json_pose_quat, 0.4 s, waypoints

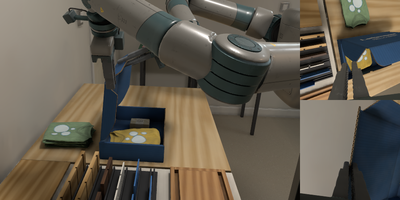R 683 -8 293, 90 -6 -44, -44 0 -90, 7. L 684 210 294, 0 -39 -92, -1 -92 39, 10. Base. Camera 539 981 557, 4 -93 -37, -100 -5 3
{"right": {"position": [0.683, -0.008, 0.293], "rotation": [0.358, -0.588, 0.610, -0.393], "gripper": 0.007}, "left": {"position": [0.684, 0.210, 0.294], "rotation": [0.197, 0.980, -0.004, 0.000], "gripper": 0.010}, "base": [0.000, 0.000, 0.000]}

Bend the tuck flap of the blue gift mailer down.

{"right": {"position": [0.681, -0.008, 0.285], "rotation": [0.423, -0.530, 0.569, -0.466]}}
